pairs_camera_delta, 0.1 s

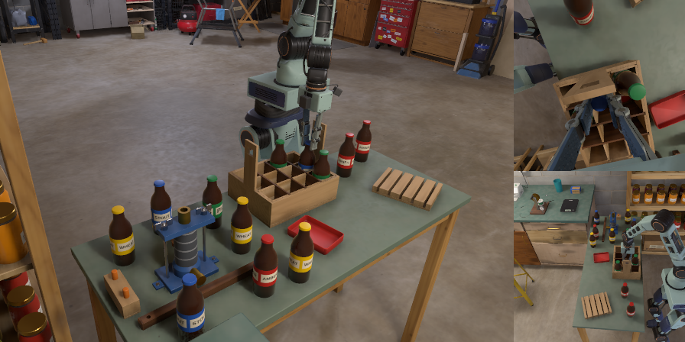R 174 -98 1407, -4 87 49, 61 41 -67, 27. Base. Camera 779, 5 -87 -49

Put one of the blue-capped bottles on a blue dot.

position x=+0 y=+6 z=+3 rotation rx=+0.0 ry=+0.0 rz=+0.1 grip=-27 | base forward=+0 left=+0 turn_left=+0.0
